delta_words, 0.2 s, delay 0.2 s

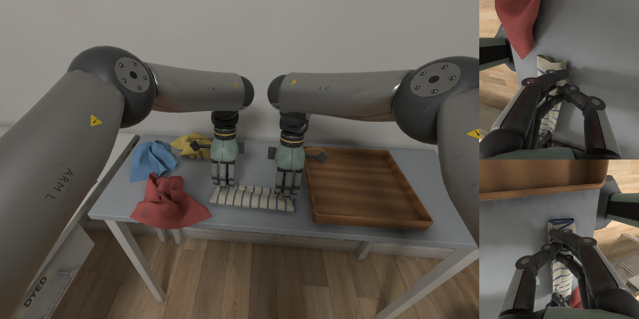R 130 507 446, -3 96 -27, -9 -27 -96, 0, tips 0 -5 145, 23 -6 143, 0 11 149, -23 -4 144. L -45 509 482, -3 97 -26, 10 26 96, 0, tips 0 8 144, 23 6 143, 0 -8 150, -23 5 144. Base. Camera 551, 0 66 75, 100 0 0

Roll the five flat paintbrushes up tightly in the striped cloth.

R right 1 down 3 away 8 tipaway 3 tipleft 1 open 1t500513494i500500500m500487494r500498499 L down 4 away 8 tipaway 3 tipright 2t500489495i500500500m500515493r500501499 B500500500
